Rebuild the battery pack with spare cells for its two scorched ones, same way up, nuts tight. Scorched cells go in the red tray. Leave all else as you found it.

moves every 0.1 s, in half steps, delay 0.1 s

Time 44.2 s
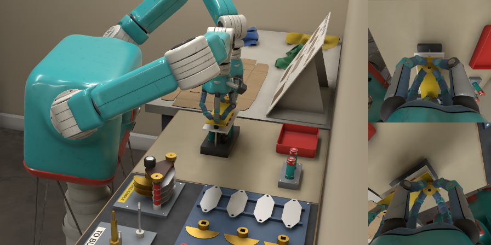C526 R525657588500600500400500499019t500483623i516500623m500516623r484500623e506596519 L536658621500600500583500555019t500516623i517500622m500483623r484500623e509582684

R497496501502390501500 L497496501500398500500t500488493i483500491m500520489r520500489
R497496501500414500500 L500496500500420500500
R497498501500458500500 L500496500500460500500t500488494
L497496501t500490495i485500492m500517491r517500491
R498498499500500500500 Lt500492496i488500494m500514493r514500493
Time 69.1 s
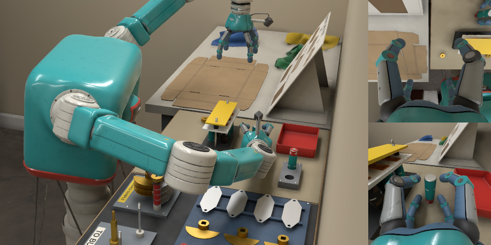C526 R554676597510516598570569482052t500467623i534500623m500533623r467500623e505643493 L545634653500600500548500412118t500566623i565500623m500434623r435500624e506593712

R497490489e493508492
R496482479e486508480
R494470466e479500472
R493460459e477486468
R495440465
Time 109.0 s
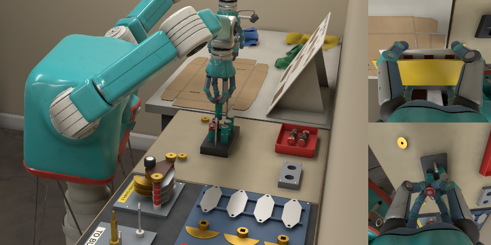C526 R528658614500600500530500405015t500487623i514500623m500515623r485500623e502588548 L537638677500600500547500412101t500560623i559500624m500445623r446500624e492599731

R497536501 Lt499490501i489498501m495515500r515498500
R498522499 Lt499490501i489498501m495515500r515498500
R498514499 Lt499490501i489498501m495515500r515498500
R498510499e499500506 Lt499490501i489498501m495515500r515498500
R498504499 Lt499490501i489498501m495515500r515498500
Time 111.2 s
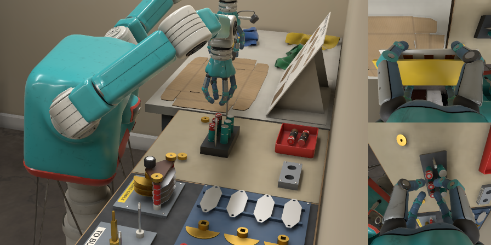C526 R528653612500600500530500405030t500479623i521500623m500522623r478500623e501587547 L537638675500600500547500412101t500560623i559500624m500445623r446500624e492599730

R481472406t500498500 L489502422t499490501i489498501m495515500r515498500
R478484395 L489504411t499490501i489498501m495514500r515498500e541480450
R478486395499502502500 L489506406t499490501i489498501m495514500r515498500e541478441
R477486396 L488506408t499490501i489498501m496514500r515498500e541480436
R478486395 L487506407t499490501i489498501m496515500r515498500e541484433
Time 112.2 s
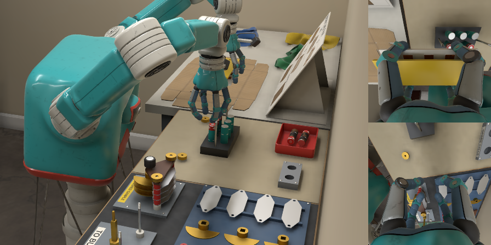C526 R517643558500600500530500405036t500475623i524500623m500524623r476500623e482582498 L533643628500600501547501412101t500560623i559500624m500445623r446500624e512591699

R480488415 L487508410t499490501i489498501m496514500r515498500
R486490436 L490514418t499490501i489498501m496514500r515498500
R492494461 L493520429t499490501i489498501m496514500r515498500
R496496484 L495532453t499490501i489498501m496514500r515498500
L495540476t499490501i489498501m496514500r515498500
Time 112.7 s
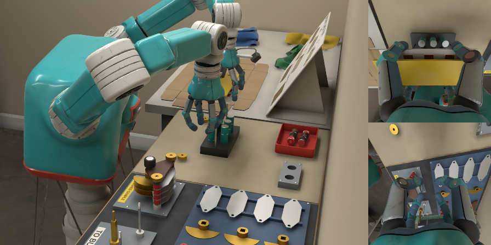C526 R514641540500600500530500405036t500475623i524500623m500524623r476500623e471587483 L531648606500600501547501412101t500560623i559500624m500445623r446500624e517591678

L498536492t499490501i488498501m496514500r515498500
L498528499t499490501i488498501m496514500r514498500
L497514501t499490501i489498501m496514500r514498500
Lt499490501i489498501m496514500r514498500
Lt499490501i489498501m496514500r514498500
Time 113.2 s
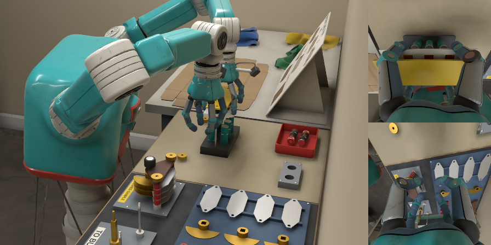C526 R514641540500600500530500404036t500475623i524500623m500524623r476500623e470587482 L531656605500600500547500412101t500559623i559500624m500445623r446500624e519595675

Lt499490501i489498501m496514500r514498500
Lt499490501i489498501m496514500r514498500
Lt499490501i489498501m496514500r514498500
L497498501t499490501i489498501m496514500r514498500
L497504501t499490501i489498501m496514500r514498500
L497510501t499490501i488498501m496514500r514498500
L497512501t499490501i488498501m496514500r514498500
L497510501t499490501i489498501m496514500r514498500
L497508501t499490501i489498501m496514500r514498500
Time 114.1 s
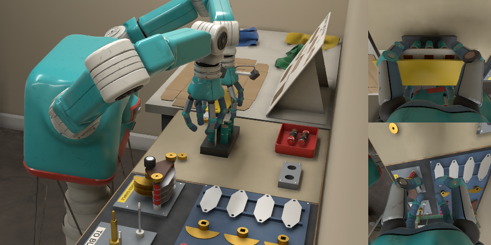C526 R514641540500600500530500405036t500475623i524500623m500524623r476500623e470587482 L530658605500600500547500412101t500559623i559500624m500445623r446500624e520596675

L498508499t499490501i489498501m496514500r514498500
L498504499t499490501i488498501m496514500r514498500
Lt499490501i488498501m496514500r514498500
Lt499490501i488498501m496514500r514498500
Lt499490501i489498501m496514500r514498500
Lt499490501i489498501m496514500r514498500
L499502502t499490501i489498501m496514500r514498500
L499510502t499490501i488498501m496514500r514498500
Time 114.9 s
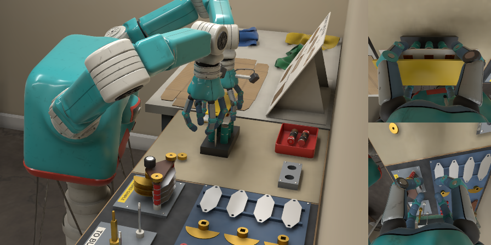C526 R514641540500600500530500405036t500475623i524500623m500524623r476500623e470587482 L530660605500600500547500412101t500559623i559500624m500445623r446500624e521597675

L497514501t499490501i488498501m496514500r514498500
L498516499t499490501i488498501m496514500r514498500
L498516499t499490501i489498501m496514500r514498500
L497516501t499490501i489498501m496514500r514498500e502504497
L497514501t499490501i488498501m496514500r514498500e502504497
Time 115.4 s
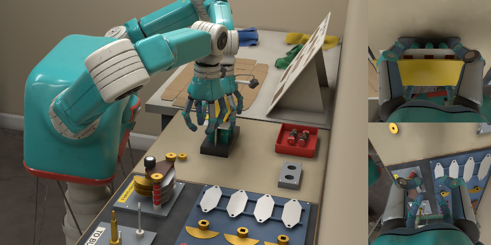C526 R514641540500600500530500405036t500475623i524500623m500524623r476500623e470587482 L530665605500600501547500412101t500559623i559500624m500445623r446500624e522599675

L497510501t499490501i488498501m496514500r514498500e502504497
L500506500t499490501i488498501m496514500r514498500e501502498
Lt499490501i489498501m496514500r514498500
Lt499490501i489498501m496515500r513498500
Lt499490501i489498501m496515500r513498500
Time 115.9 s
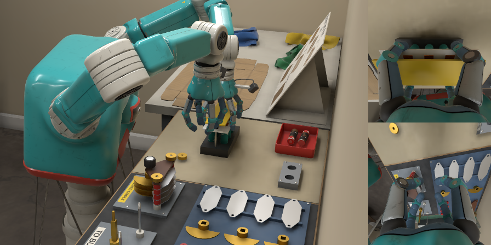C526 R514641540500600500530500405036t500475623i524500623m500524623r476500623e470587482 L530668605500600500547500412101t500559623i559500624m500445623r446500624e522599674

R499498502500498500500t500499500i501500500m500501500r499500500 L497500501t499492501i491499501m497511501r510499501
R496500511500492500500 L497498501t500497500i497500500m499504500r504500500
R490506525500482500500 L499496502t500501500i501500500m500499500r499500500
R483514546500468500500i501500500 L499486502t500502500i502500500m500498500r498500500
R478520566500454500500e532486532 L497470501t500503500i503500500m500497500r497500500
R474526582500442500500e543484546 L498446499500502500500t500504500i504500500m500496500r496500500
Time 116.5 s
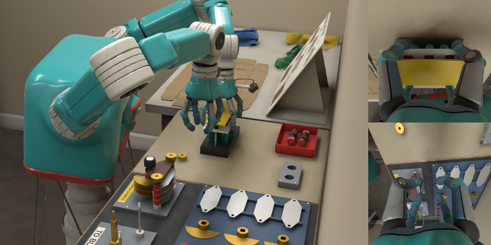C526 R512643545500600500542500409037t500475623i525500623m500525623r475500623e473587485 L530667605500600501547500412105t500561623i561500624m500443623r444500623e522599675

R470530591503434499500e550486557 L497428501500500500500t500499500i501500500m500504500r499500500
R472532592502434501500 L497432505500490500500t500496500i501500500m500511500r499500500
R472534592500434500500 L495446513500476500500t500496500i501500500r499500500
R473542586501438498500 L492466530500452500500m500511500
R477554572503448499500e552512567 L487482543500428500500m500512500
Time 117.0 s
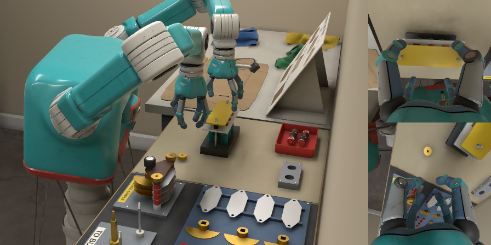C526 R505652569500600499585500448037t500475623i526500623m500525623r475500623e487584501 L530652606500600500554500416098t500560623i563500624m500449623r441500624e518592677

R482566547502466501500e544518551 L483492553500412500500m500512500
R489570524500482500500e537524535 L484496556500406500500i501500500m500512500r499500500
R495556509e526522519 L483498557500404500500m500512500
R497536501e514514508 L483498557500404500500m500512500
R498514499 L483496557500404500500t500494500i494500501m500503499r505500500
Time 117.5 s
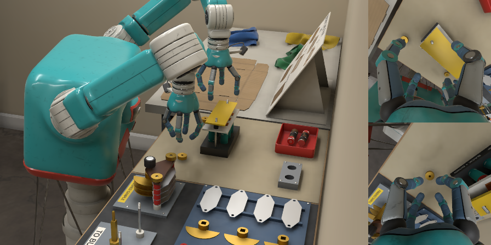C526 R502669580500600499597500474037t500475623i526500623m500525623r475500623e498588513 L526650620500600500598500478081t500560623i565500623m500465623r440500624e511585689

L484496556503404499500i497500500m500503500r502500500e460474542
L483500557502404501500t500487500i490500500m500504500r510500500e458476541
L484504556500406500500t500488500i490500499m500504500r511500500
L486512548500418500500t500489500i490500500
L490522538500436500500t500492500i489500500r511500500
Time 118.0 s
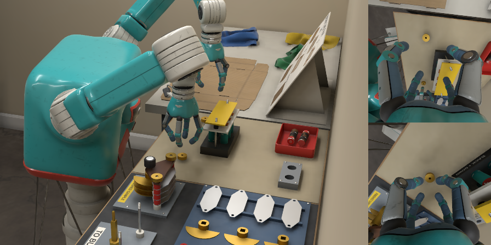C526 R502671580500600500597500474037t500475623i526500623m500525623r475500623e499589514 L522651635500600500578500562062t500548623i556500624m500473623r448500624e500579701

L492536526500454500500t500493500i489500500r511500500
L494550518501468498500t500489500i489500500r511500500
L497564510501484498500t500488500i489500500r512500500
L498572503t500488500i488500500r513500500
L499558502t500494500i488500500r511500500
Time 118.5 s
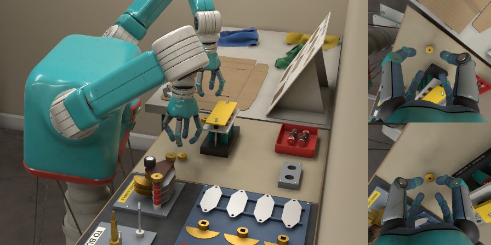C526 R502671580500600500597500474037t500475623i526500623m500525623r475500623e499589513 L520663641500600500548500588046t500533623i541500624m500474623r463500624e500581705

L497536501t500496500i488500500r506500500
L498514499500500500500t500497499i497500499m500504499r504500499
Lt500493498i494500498m500509498r509500497
Lt500499500i497500500m500500501r502500500
Lm500497500
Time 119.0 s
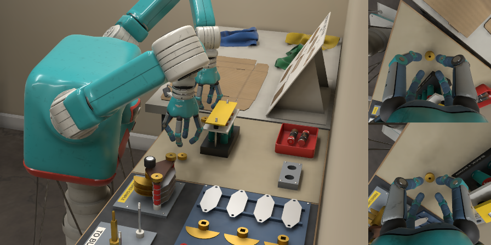C526 R502671580500600500597500474037t500475623i526500623m500525623r475500623e499589513 L520672642500600500548500588034t500524623i529500623m500477622r475500623e504583702

Lt500503501m500496501r497500501
Li499500500
Lm500499500
hold
R500498500
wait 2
R499498502
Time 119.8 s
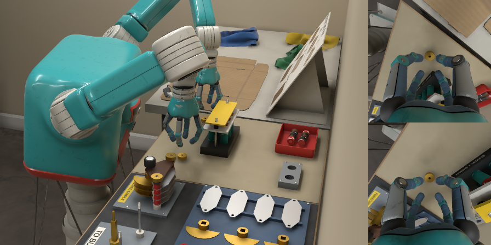C526 R502671580500600500597500474037t500475623i526500623m500525623r475500623e499589513 L520672642500600500548500588037t500525623i526500623m500474623r474500623e504583702

hold
hold
R498510499 L500510500
R498526499 L501526498e512504486
R497544501 L501544498e519510479
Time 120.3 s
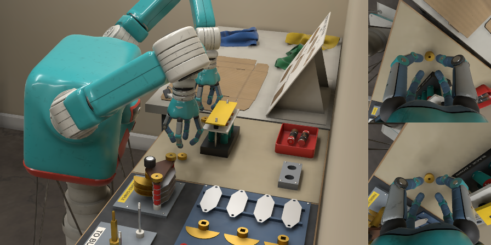C526 R502673580500600500596500474037t500475623i526500623m500525623r475500623e500590514 L521674641500600500548500588037t500525623i526500623m500474623r474500623e504584702

R497552501t500504500i496500500m500496500r504500500 L499552497t500496500i496500500m500504500r504500500
R496542500t500505500i495500500m500495500r505500500 L498544499t500495500i495500500r505500500
R498526499t500505500i495500500 L498528499t500495500i495500500m500504500r505500500
R498512499t500505500i495500500m500495500r505500500 L498512499t500495500i495500500m500504500r505500500
Rt500505500i495500500m500495500r505500500 Lt500495500i495500500m500504500r505500500
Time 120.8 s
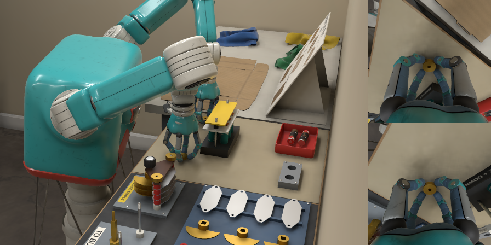C526 R502684580500600500596500474028t500479623i521500623m500521623r479500623e504595517 L521685641500600500548500588029t500521623i522500623m500478623r479500623e509587697

R497498501t500505500i495500500m500495500r505500500 Lt500495500i495500500m500504500r505500500
Rt500505500i494500500m500495500r505500500 Lt500495500i494500500m500505500r506500500
Rt500501499i498500499m500498499r501500499 Lt500499500i499500500m500505500r506500500
Rt500506497i491500496m500491496r509500496 Lt500496498i494500497m500505498r505500497
R498496499t500511494i484500491m500483491r516500491 L499496502t500491495i486500493m500512494r512500493
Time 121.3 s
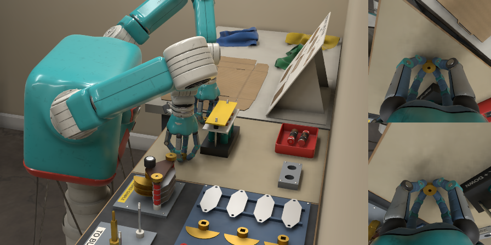C526 R502684580500600500596500474022t500483624i518500624m500518624r482500624e504595517 L521685641500600500548500588022t500517624i519500624m500482624r483500624e510587697

R500486500t500514492i480500488m500480488r520500489 L499486502t500486492i479500488m500518489r518500488
R500470500i481500489m500480489 L497472501m500519490r519500489
R499446502t500513493m500481490r518500490e479472488 L498446499t500487493m500518490
R499424502i482500490e471462483 L498424499
R499406502e465462480 L497406501
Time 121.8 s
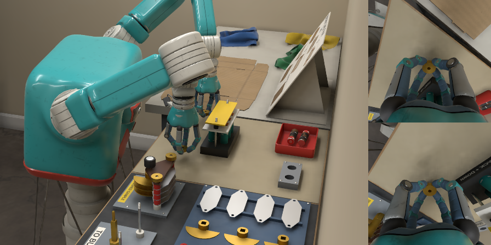C526 R502676580500600500596500474019t500484622i516500623m500517623r484500622e502592515 L521677641500600500548500588019t500515623i517500623m500483623r485500622e507585699

R498400499e462464478 L498400499
R502406501500506500500e465468484 L503396495500496500500
R505420503500514500500e473472491 L509402484500488500500
R510442503500524500500e481478501 L524424463500472500500
R516460505500534500500e487484506 L540450442502456501500
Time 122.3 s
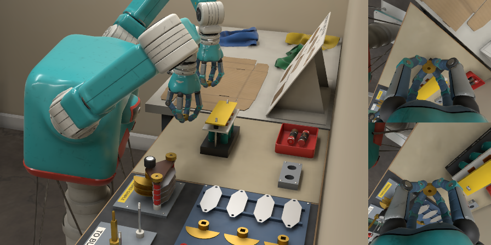C526 R503653581500600500594500467019t500484622i516500623m500517623r484500622e493583511 L523651639500600500542500591019t500515623i517500623m500483623r485500622e497578704

R522472506500548500500e490486513 L550474429502448501500
R526478511500560500500e492484518 L552492430500446500500
R533482515500576500500e492480526 L540500447500456500500
R539488516500588500500e494480531 L524504466500472500500
R542492515500594500500e494482534 L513508482498486499500
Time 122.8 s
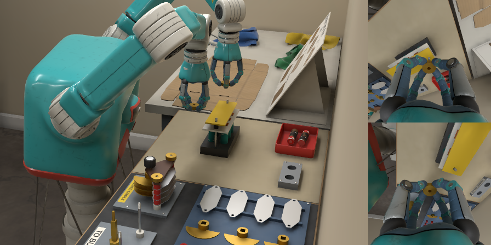C526 R510647583500600500563501422019t500484622i516500623m500517623r484500622e490578514 L535647623499600501501499600019t500515623i517500623m500483623r485500622e502575685

R540496514498596499500e495484536 L504510493498494499500
R541496517498596499500e496486539 L501506498
R539496516501592498500e496486539
R532498512501578498500 L497498501
R525504510498562499500
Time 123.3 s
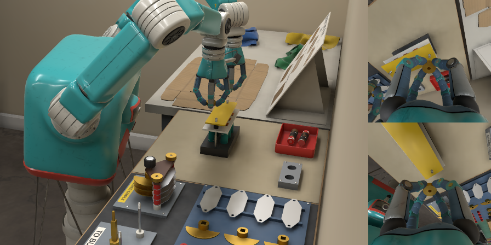C526 R521646587500600501481500402019t500484622i516500623m500517623r484500622e489574524 L536649621499600500496500600019t500515623i517500623m500483623r485500622e503575682

R515508506498538499500
R505510503501518498500
R500506500
R498500499500500500500
hold
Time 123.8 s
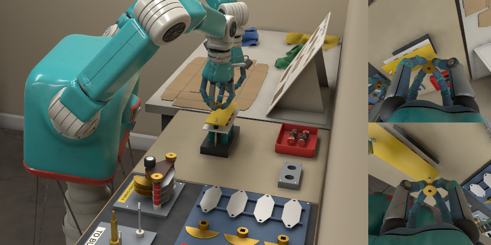C526 R524649588500600501457501410019t500484622i516500623m500517623r484500622e489574529 L536649621499600501496499600019t500515623i517500623m500483623r485500622e503575682

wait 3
Lm501518490r517500491
hold
hold
R499510502 L497508501
R499522502 L499522502
R499528502 L499530502
R500528500 L500530500
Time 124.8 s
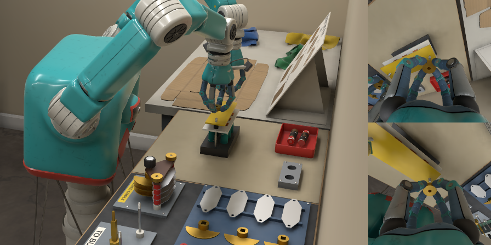C526 R524651589500600500458500409019t500484622i516500623m500517623r484500622e490575529 L536652621499600500496500600019t500515623i517500623m500483622r484500622e504576682

R500522500 L498522499
R498514499 L497516501m501519490
R497510501 L497510501
R497508501 L498508499m501519490
L500504500m501519490r517501491
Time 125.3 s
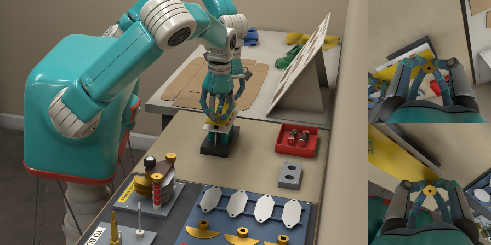C526 R525657589500600500458500409019t500484622i516500623m500517623r484500622e492576530 L536658621499600500496500600019t500515623i517500623m500483622r484500623e506578681

R498500499 Lm501518490r517501491
Lm501518490r517501491
Li480501490m501518490r517501491
R499498502500508500500e495494509 L498498499500508500500i480501490m501518490r517501491
R499498502500550500500e485484519 L498498499500548500500i480501490m501518490r517501491
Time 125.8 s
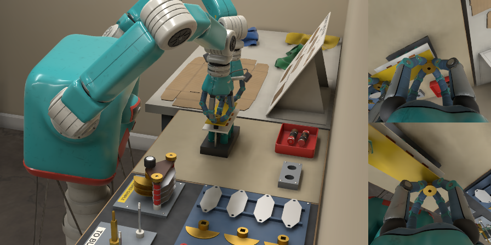C526 R525658589500600500457500410019t500484622i516500623m500517623r484500622e493577530 L536659621499600501497499600019t500515623i517500623m500483622r485500622e506578681

R498498499500594500500 L500498500500592500500i480501489m501518490r517501491
R498498499500614500500 L500498500500614500500i481501489m501518490r517501491
R498498499500620500500e479480529 L498498499500620500500i480501489m501518490r517501491
R498498499500622500500e488490516 L498498499499622502500i480501489m501519490r517501491
R498498499498620499500e497498505 L498498499499620502500i481501489m501519490r517501491
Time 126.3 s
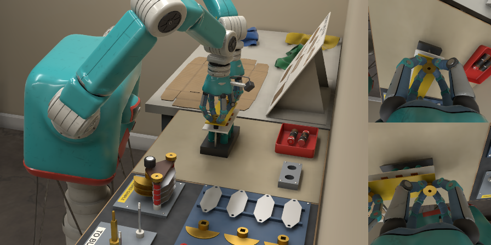C526 R525658589500600501402500478019t500484622i516500623m500517623r484500622e487571536 L536659621500600501576500565019t500515623i517500623m500483622r484500623e511584685

R498498499498620499500e501500503 L498498499500620500500i481501490m501518490r517501491
R497498501500620500500e501500503 L498498499500620500500i481501489m501518490r517501491
R497498501500620500500e500500500 L498498499499620502500i481501490m501519490r518501491
R497498501500620500500e499500502 L497498501499620502500i481501490m501519490r517501491
R497498501500620500500e499500502 L497498501498620499500i481501490m501519490r517501491e511524509
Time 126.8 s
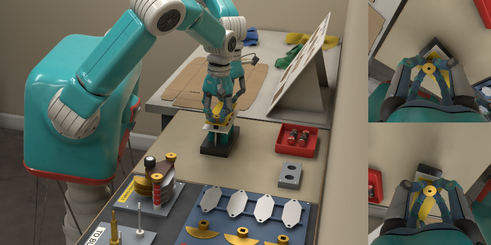C526 R525658589500600500437500577019t500484623i516500623m500517623r484500622e487571537 L536659621499600501592501461019t500515623i517500623m500483622r484500623e516592688

R497498501500612500500t500510495i486500493m499485492r514500493 L497498501500612500500t500490495i485501493m501514493r514501494
R497498501500570500500t500503499i495500498m500495498r505500498 L499498502500570500500t500497498i495500498m500505498r505500498
Rt500499500i501500500m500501500r499500500 Lt500501500i501500500m500499500r499500500
R497496501t500498500i502500500m500502500r498500500 L499496502t500502500i502500500m500498500r498500500
R499494502500490500500t500497500i503500500m500503500r497500500 L499494502500490500500t500503500i503500500m500497500r497500500
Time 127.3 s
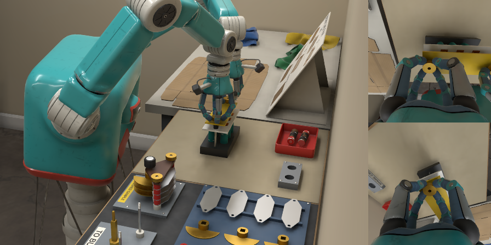C526 R524658589500600501496499600022t500483623i518500623m500518623r482500623e484570539 L536659621500600501550501413022t500517623i518500623m500481623r483500623e518597690

R499494502500450500500t500496500i504500500m500504500r496500500 L499492502500450500500t500504500i504500500m500496500r496500500
R497494501500406500500t500494500i506500500m500506500r494500500 L497492501500406500500t500507500i506500500m500494500r493500499e488476493
R498494499500386500500 L498494499500384500500m500496500r494500500e483468490
R500496500500382500500 L498496499501382498500i504500500m500497500r496500500
R500496500500380500500 L497496501501382498500
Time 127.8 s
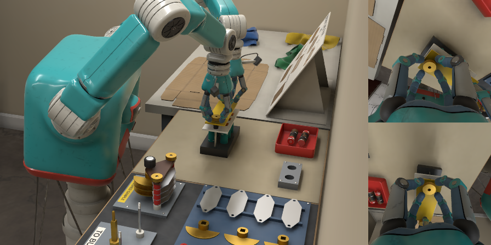C526 R524657589500600500434500575034t500476623i524500623m500524623r476500623e489573533 L536658621499600501594501465035t500524623i524500623m500476623r476500623e516592689

R498496499500380500500t500499500i501500500 L498496499500380500500
R497498501502380501500 L498498499500380500500
R497498501502380501500 L498498499501380498500e479468484
R499500502500382500500 L497498501501380498500
R497500501500382500500t500504500i496500500m500496500r503500500 L497498501501380498500t500496500i496500500m500503500r504500500
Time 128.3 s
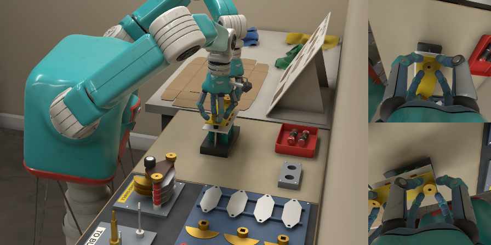C526 R525657589499600500404500473037t500475623i525500623m500525623r475500623e497583525 L536658621500600501574499568036t500525623i525500623m500475623r475500623e512585685

R497500501500382500500t500505500m500495500r504500500e520530486 L499500502500382500500t500495500i495500500m500504500r505500500
R498500499502388501500t500505500i495500500r504500500 L500500500500390500500t500495500i495500500m500504500r505500500
R497500501502430501500t500505500i495500500m500495500r504500500 L498498499500430500500t500495500i495500500m500504500r505500500
R499500502501474498500t500505500i495500500m500495500r504500500 L498498499500474500500t500495500i495500500m500504500r505500500
R500498500t500505500i495500500m500495500r504500500 Lt500495500i495500500m500504500r505500500
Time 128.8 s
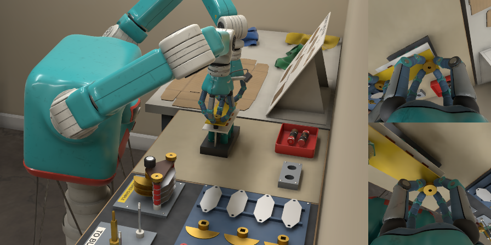C526 R525658589499600500457500410025t500481623i520500623m500519623r480500623e502590521 L536658621499600501496499600026t500519623i520500623m500479623r481500623e507579681

R497496501500500500500t500503500i501500500m500499500r504500500 Lt500501500i499500500m500504500r505500500
R497498501500510500500t500499499i501500499m500500499r505500500 L498498499500508500500t500497499i495500498m500503499r504500499
R497498501500550500500t500502499i498500499m500498499r501500500 L498498499500550500500t500492496i488500494m500510495r511500494e506508506
R498498499500594500500t500507497i489500496m500490496r507500497 L497498501500594500500t500486493i481500490m500516491r517500490
R498496499500616500500t500512495i484500493m500484493r512500493e478466518 L500498500500616500500t500485493i479500489m500518491r519500489
